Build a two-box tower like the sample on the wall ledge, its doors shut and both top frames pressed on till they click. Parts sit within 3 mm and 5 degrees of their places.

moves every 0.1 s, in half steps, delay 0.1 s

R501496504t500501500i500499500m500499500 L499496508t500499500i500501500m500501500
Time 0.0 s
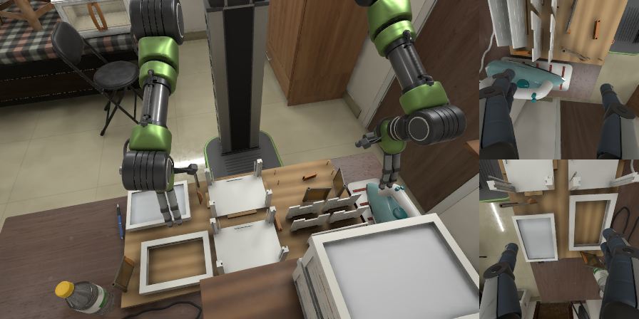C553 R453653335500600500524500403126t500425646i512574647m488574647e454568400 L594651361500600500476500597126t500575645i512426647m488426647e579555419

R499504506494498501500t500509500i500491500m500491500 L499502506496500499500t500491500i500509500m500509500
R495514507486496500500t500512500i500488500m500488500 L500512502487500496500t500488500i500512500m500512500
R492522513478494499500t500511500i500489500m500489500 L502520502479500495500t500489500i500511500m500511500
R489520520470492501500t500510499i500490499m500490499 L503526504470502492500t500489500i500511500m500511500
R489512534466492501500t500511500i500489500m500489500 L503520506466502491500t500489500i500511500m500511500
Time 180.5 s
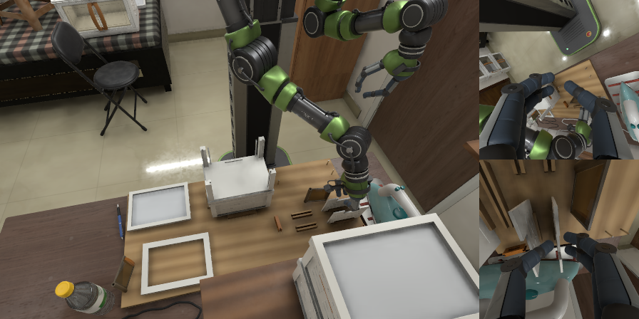C553 R582685351511598516478487597015t500483645i512515647m488516647e508600411 L595629415451586512575549457015t500516646i512485646m488485646e570608484

hold
hold
Rt500503500i500496500m500496500
Rt500504500i500495500m500495500
Rt500504500i500495500m500495500
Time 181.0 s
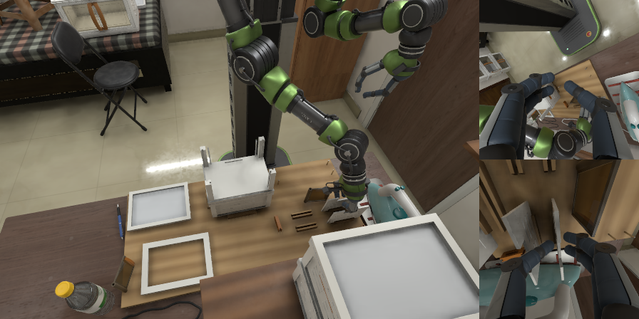C553 R582687351511598515478487597012t500484645i512514647m488514647e509600410 L595629415451586512575549457015t500516646i512485646m488485646e570608484

Rt500504500i500495500m500495500
Rt500504500i500495500m500495500
Rt500504500i500495500m500495500
Rt500504500i500495500m500495500
Rt500512494i500490495m500490495
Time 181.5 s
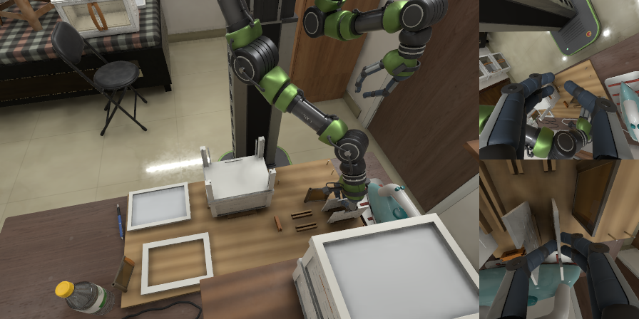C553 R582687351511598515478487597001t500489646i512508647m488508647e509600410 L595629415451586512575549457015t500516646i512485646m488485646e570608484

R498500500t500524485i500481489m500481489
Rt500533476i500473483m500473483
Rt500531478i500474484m500474484
Ri500473484m500473484
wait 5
R498496498
hold
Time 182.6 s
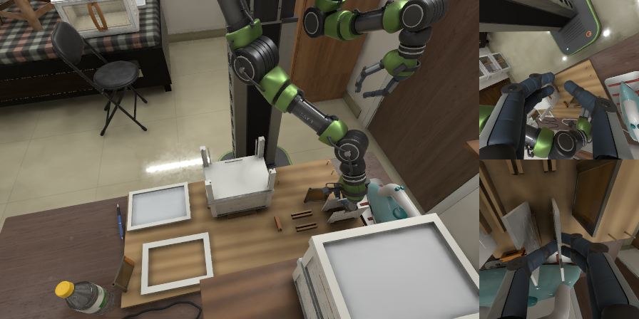C553 R582688351511598516478487597000t500492644i512506646m488506646e509600410 L595629415451586512575549457015t500516646i512485646m488485646e570608484

hold
hold
R500476500
R500450500
R498430500
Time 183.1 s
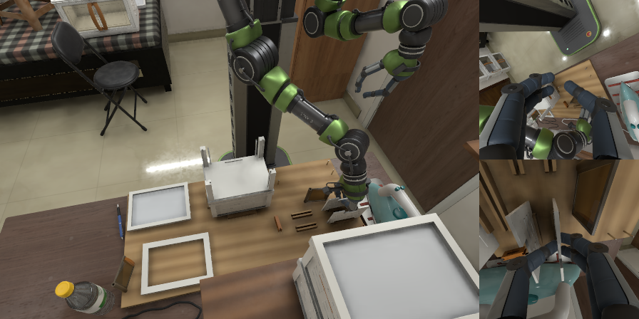C553 R582687351511598516478487597000t500492644i512507646m488506646e509600410 L595629415451586512575549457015t500516646i512485646m488485646e570608484

R494424499500502500500
R474418492500508500500
R454414479500516500500
R422426467500526502500t500529480
R401444461503534504500
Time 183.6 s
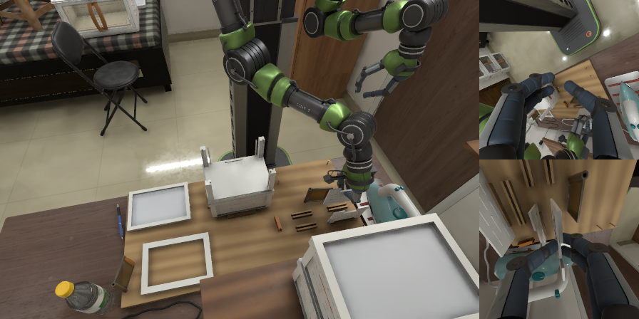C553 R577668348512598514484488598000t500492643i512507646m488506646e503603413 L595629415451586512575550457015t500516646i512485646m488485646e570608484

R387462461503538504500
R381468464502540502500
R380470470502542502500
R379470474500544502500
R378468482501544504500
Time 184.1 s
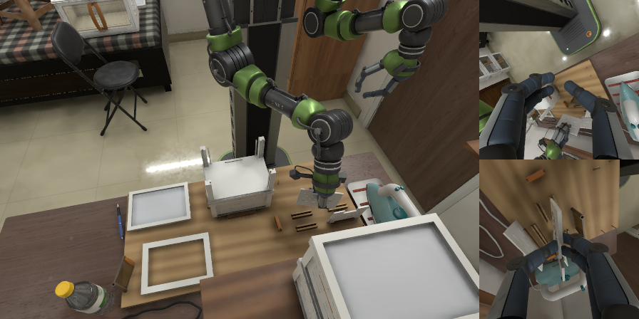C553 R552659339515598512514486598000t500492643i512506646m488506646e493606416 L594629415451586512575549457015t500516646i512485646m488485646e570608484

R379466488500542502500
R380466496502542502500
R381466502502544502500
R384466510500544502500
R387464515500544502500
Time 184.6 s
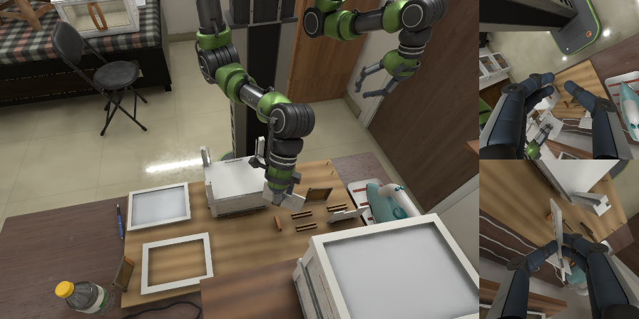C553 R526652337518598508546485588000t500492643i512506646m488506646e483609422 L594629415451586512575549457015t500516646i512485646m488485646e570608484

R392464521500544502500
R395462526500544500500
R398462532500544500500
R400462536500542500500
R403462541500542500500t500529481i500472483m500473483
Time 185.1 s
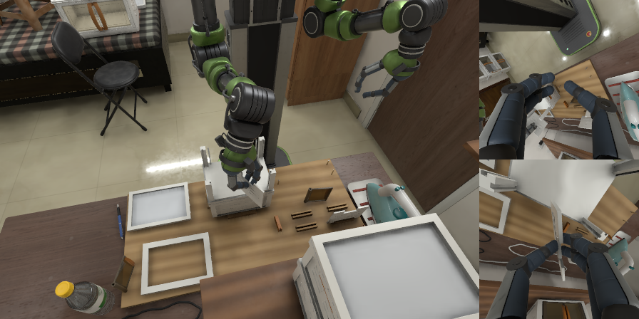C553 R502644342520598501573485567000t500492643i512506646m488506646e477611431 L594629415451586512575549457015t500516646i512485646m488485646e570608484

R408462547500544500500
R415460550500544500500
R419460553500544500500
R427462554500540500500
R437466550500536500500
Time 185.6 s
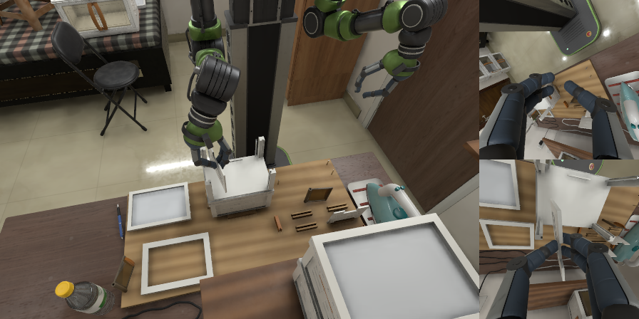C553 R482635352520598494591484540000t500492644i512506646m488506646e474611440 L594629415451586512575549457015t500516646i512485646m488485646e570608484

R453474540500526500500
R468482529500520500500
R481488519500512500500
R488492512500508500500
hold
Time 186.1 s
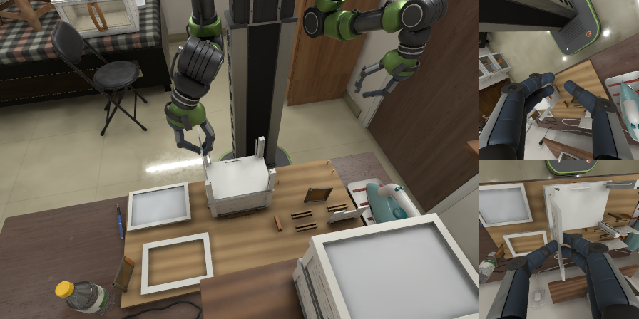C553 R473631359519598490596484523000t500492644i512506646m488506646e473611446 L594629415451586512575549457015t500516646i512485646m488485646e570608484

hold
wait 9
R501500504
hold
hold
hold
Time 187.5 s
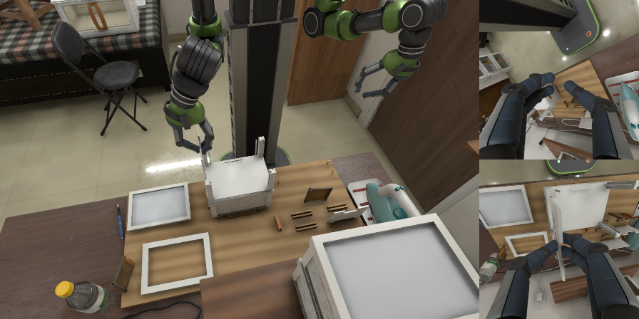C553 R473631359519598490596484522000t500492644i512506646m488506646e473611446 L594629415451586512575549457015t500516646i512485646m488485646e570608484

R501506504t500528482i500472482m500472483
R503516506500498502500
R503520506
R503518504
R500514502
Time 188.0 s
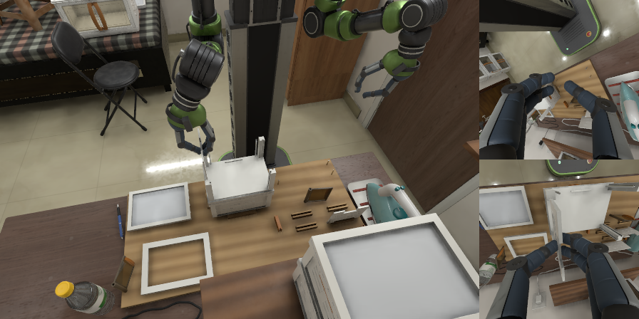C553 R473633360518598491596485523000t500492644i512506646m488506646e473610448 L594629415451586512575549457015t500516646i512485646m488485646e570608484

R500512502
R498508502
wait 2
R500500502
hold
R500504502
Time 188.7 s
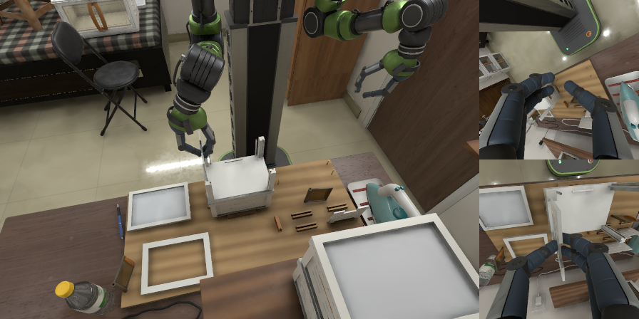C553 R473636360518598490596485523000t500492644i512506646m488506646e473610449 L594629415451586512575549457015t500516646i512485646m488485646e570608484

R500522502
R500544502
R501566504
R500576502
R500574502
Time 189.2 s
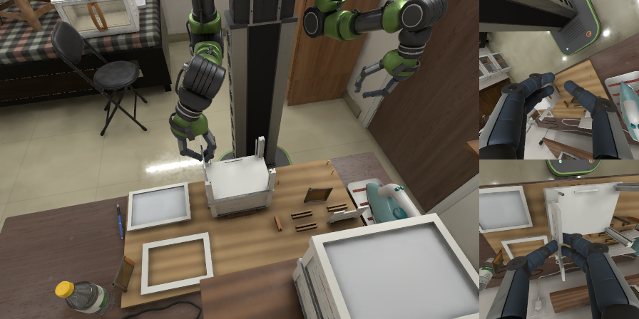C553 R473642360518598491596485523000t500492644i512506646m488506646e473610451 L594629415451586512575549457015t500516646i512485646m488485646e570608484

R498564502
R498546502
R500528502
R500512502
Rt500522488i500478488m500478488
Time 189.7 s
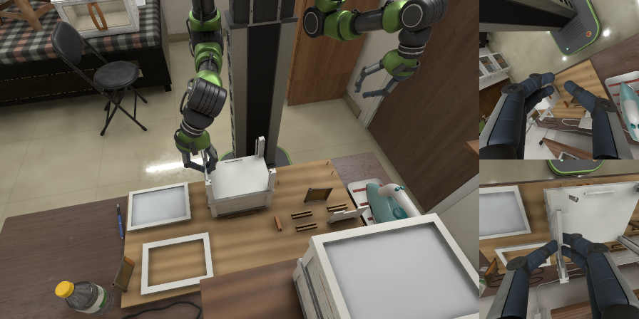C553 R473655360518598491596485523000t500492644i512506646m488506646e473610454 L594629415451586512576549457015t500516646i512485646m488485646e570608484

Rt500508497i500492497m500492497
Rt500499500i500501500m500501500
R500500502t500498500i500502500m500502500
Rt500497499i500503499m500503499
Ri500503499m500503499
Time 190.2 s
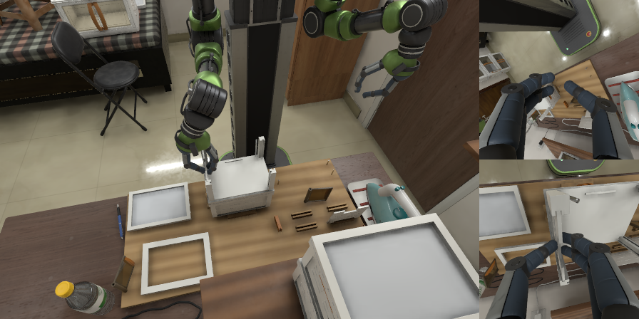C553 R473656360518598490596485523002t500489644i512509646m488509647e473609455 L594629415451586512575549457015t500516646i512485646m488485646e570608484

Rt500498500m500502500
Ri500503500m500504500
Rt500499501i500503501m500503501
Rt500498502
Rt500498501
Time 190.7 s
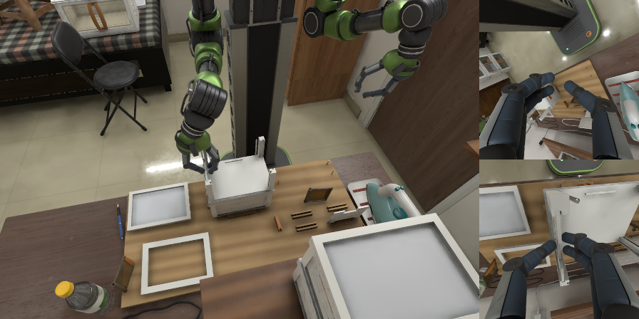C553 R473656360518598491596485523008t500487644i512512646m488513646e473609455 L594629415451586512575549457015t500516646i512485646m488485646e570608484

Ri500501500m500501500
Rt500499500i500501500
hold
R498496502i500501500m500501500 L500502498
R498476502t500499500 L505514479497504494500
R498454502t500497500i500503500m500503500 L513530455494510489500
R493446497497506496500 L519546428489516483500
R487452492497514494500i500502500m500502500 L520556410487520480500
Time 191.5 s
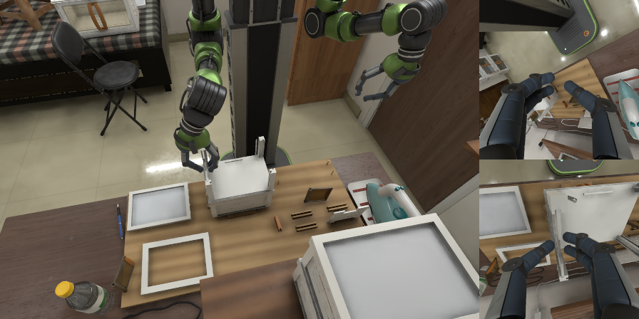C553 R473653360518598490596485523013t500484645i512515646m488515647e473610454 L595631411453588512576547454015t500516646i512485646m488485646e571608483

R478468487492524489500 L517560398484522478500
R469478483490532487500 L510560391484524476500
R461484484487538484500 L503558388482526476500
R457484482487540484500 L495554387480528477500
R455486485487540484500 L485550387480530477500
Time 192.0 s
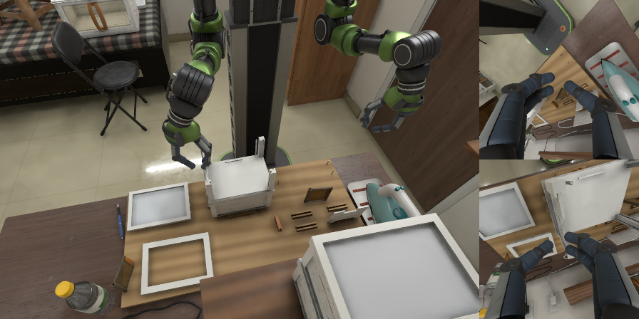C553 R468645357523595481597478506017t500482645i512516646m488516647e474610452 L599644389470595510572529438015t500516646i512485646m488485646e578610474

R453484485488538486500 L477548388480530477500
R451484487488538486500 L467546390478532477500
R451482487488538486500 L459542393478532477500
R448482490486540488500 L450536396479534479500
R446480492486540488500 L442532400479534481500
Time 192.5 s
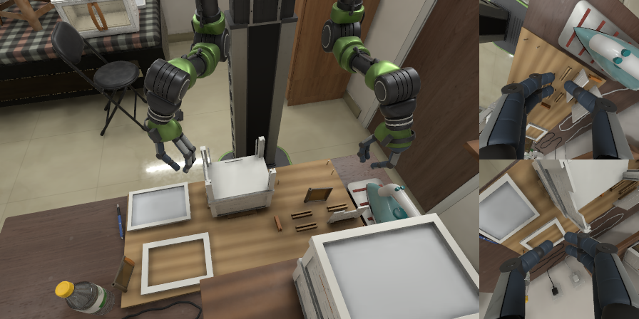C553 R458642353526590465592465480017t500482645i512516646m488516647e477610450 L594656364489599501558508419015t500516646i512485646m488485646e582611462

R444480494486540488500 L433530405479536483500
R445480496486538488500 L427528408477536483500
R443480499486538488500 L425530408479534485500
R441478501486540488500 L429534408480532487500
R439478501486540488500 L445544405484526490500
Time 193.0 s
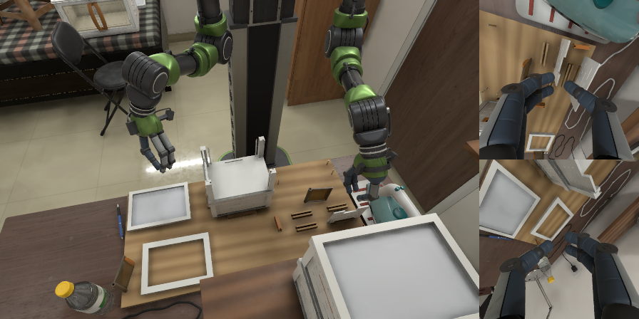C553 R446637350521583448578454458017t500482645i512516646m488516647e478610448 L580663341501599488534488407015t500516646i512485646m488485646e581610451

R438478504486540488500 L465552406489518494500
R436478508486540488500 L487550417493510497500
R437476510486540488500 L504542433
R435476514486540488500 L509530456
R434474518486538488500 L510518474
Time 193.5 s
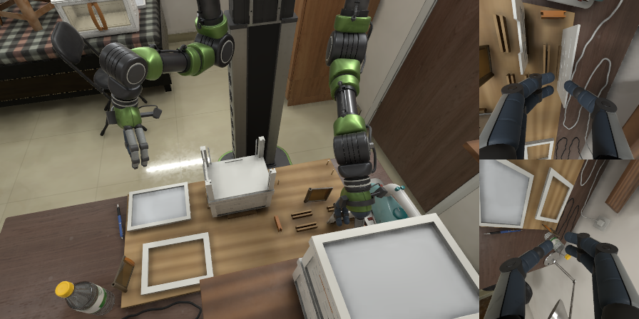C553 R431633350511575435557442443017t500482645i512516646m488516647e479611446 L573673321505598480521480404015t500516646i512485646m488485646e578606434

R435474522486538490500
R435474524486540490500
R433476526484540490500 L500498500
R434476528484540490500
R440478530487536492500
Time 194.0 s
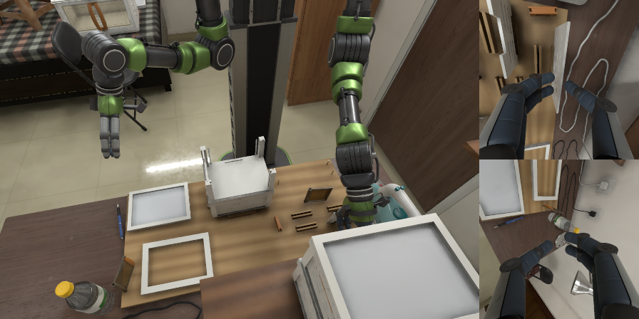C553 R416627354496567426533431436017t500482645i512516646m488516647e479611443 L574676318504598480521479404015t500516646i512485646m488485646e578605430

R448480528489532492500
R461484522491524493500
R472488518493518497500
R486492512496510499500
R495496507
